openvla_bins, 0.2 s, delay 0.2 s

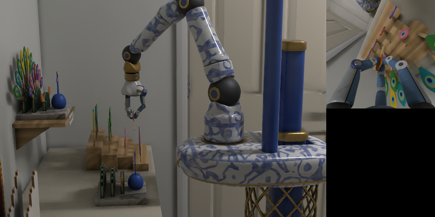R -122 28 1950, 0 96 29, -100 2 -7, 0, tips 0 -8 146, 5 4 146, -5 4 145. Base. Camera 1394, -1 -98 -20

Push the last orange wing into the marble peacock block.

125 147 97 100 129 126 81 128 128 128 128 128 128 128 128 128 128 128 128
